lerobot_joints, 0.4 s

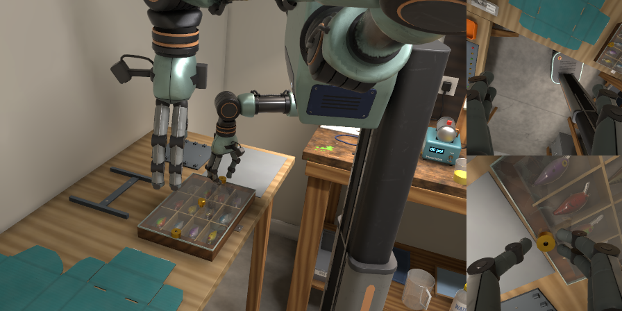R joints -31 22 121 19 -88 -33, 255 -306 57, 0 0 -100, 72 69 0, 33, tips 0 -25 145, 12 25 147, -12 25 146. L joints 11 117 140 -63 78 -46, 314 327 461, 0 0 -100, 0 -100 0, 126, tips 0 75 145, 12 -74 147, -12 -74 147. Torso joints 934. Base. Camera 230 903 763, 0 -89 -46, -100 -3 7
{"right_j1.pos": -30.5, "right_j2.pos": 21.8, "right_j3.pos": 120.7, "right_j4.pos": 18.8, "right_j5.pos": -88.5, "right_j6.pos": -32.8, "right_grip.pos": 26, "right_thumb_x.pos": 0.0, "right_thumb_y.pos": -25.3, "right_thumb_z.pos": 145.1, "right_index_x.pos": 11.5, "right_index_y.pos": 24.7, "right_index_z.pos": 146.7, "right_middle_x.pos": -11.5, "right_middle_y.pos": 24.7, "right_middle_z.pos": 146.3, "left_j1.pos": 11.4, "left_j2.pos": 117.0, "left_j3.pos": 139.7, "left_j4.pos": -63.3, "left_j5.pos": 77.8, "left_j6.pos": -46.0, "left_grip.pos": 100, "left_thumb_x.pos": 0.0, "left_thumb_y.pos": 75.1, "left_thumb_z.pos": 145.4, "left_index_x.pos": 11.5, "left_index_y.pos": -74.1, "left_index_z.pos": 146.5, "left_middle_x.pos": -11.5, "left_middle_y.pos": -74.1, "left_middle_z.pos": 146.5, "t1.pos": 934.1, "forward.pos": 0.0, "left.pos": 0.0, "turn_left.pos": 0.0}

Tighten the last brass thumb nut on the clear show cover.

{"right_j1.pos": -29.9, "right_j2.pos": 21.5, "right_j3.pos": 120.3, "right_j4.pos": 18.5, "right_j5.pos": -88.8, "right_j6.pos": -85.2, "right_grip.pos": 26, "right_thumb_x.pos": 0.0, "right_thumb_y.pos": -25.5, "right_thumb_z.pos": 145.1, "right_index_x.pos": 11.5, "right_index_y.pos": 24.8, "right_index_z.pos": 146.8, "right_middle_x.pos": -11.5, "right_middle_y.pos": 24.6, "right_middle_z.pos": 146.2, "left_j1.pos": 11.4, "left_j2.pos": 117.0, "left_j3.pos": 139.7, "left_j4.pos": -63.3, "left_j5.pos": 77.9, "left_j6.pos": -46.0, "left_grip.pos": 100, "left_thumb_x.pos": 0.0, "left_thumb_y.pos": 75.1, "left_thumb_z.pos": 145.4, "left_index_x.pos": 11.5, "left_index_y.pos": -74.1, "left_index_z.pos": 146.5, "left_middle_x.pos": -11.5, "left_middle_y.pos": -74.1, "left_middle_z.pos": 146.5, "t1.pos": 934.1, "forward.pos": 0.0, "left.pos": -0.2, "turn_left.pos": 0.0}
